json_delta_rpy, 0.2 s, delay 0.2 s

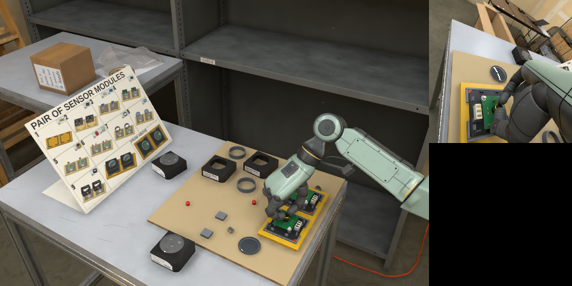R 527 -72 49, 0 0 -100, 73 68 0, 2, tips 22 40 129, 24 68 131, 8 54 76, -14 52 68. Base. Camera 416 695 829, 30 -76 -58, -94 -34 -3

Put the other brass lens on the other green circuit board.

{"arm": {"position": {"x": -0.7, "y": -1.0, "z": 0.0}, "rotation": {"roll": 0.0, "pitch": 0.1, "yaw": -14.3}, "grip": 0.00}}
